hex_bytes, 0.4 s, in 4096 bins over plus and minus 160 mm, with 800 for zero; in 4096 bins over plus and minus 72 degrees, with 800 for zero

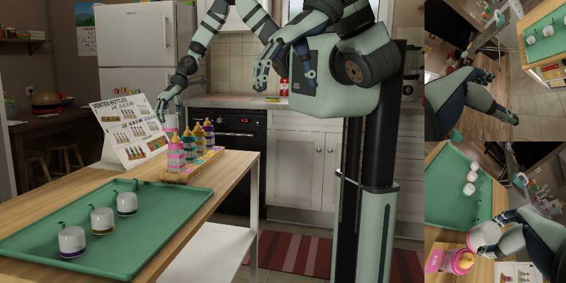R -150 209 1269, 0 100 0, -78 0 -63, 49, tips 13 7 105, 21 68 105, 5 68 105, -9 36 47. L 121 48 623, 0 100 0, 96 0 26, 81, tips 13 10 103, 18 -89 104, 3 -90 105, -11 -90 102. Base. Camera 442, 0 23 97, 100 1 0

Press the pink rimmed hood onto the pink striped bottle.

7096638467FB7FE7F293B80080080080080080080080080080080080080B7FE7FD800800800000800800800800800800800800800800800800800800800
